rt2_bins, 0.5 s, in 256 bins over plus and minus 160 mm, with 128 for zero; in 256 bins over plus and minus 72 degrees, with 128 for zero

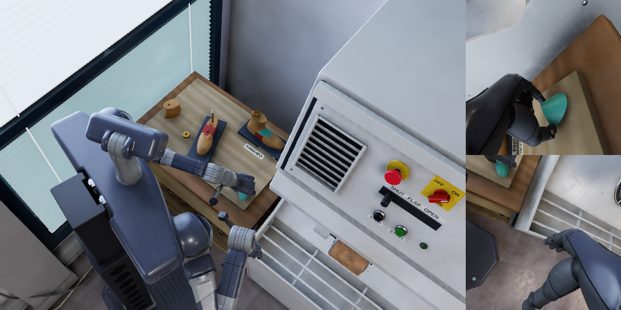R 223 -271 238, -42 0 -91, 91 0 -42, 96, tips 15 -12 123, 21 106 124, 4 106 125, -13 107 122, -28 104 102. L 467 -20 37, 36 25 -90, -56 83 0, 25, tips 15 -19 124, 15 -74 125, 6 -44 65, -10 -41 58, -22 -40 53. Base. Camera -112 -570 1666, 33 38 -86, 81 -59 6

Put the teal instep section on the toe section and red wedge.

0 128 128 128 128 128 128 0 128 128 128 128 128 128 128 128 128 128 128 128 128 128 128 135 203 182 128 129 127 227 128 128 128 128 128 128 128 127 126 128 127 127 128 127 127 128 128 128
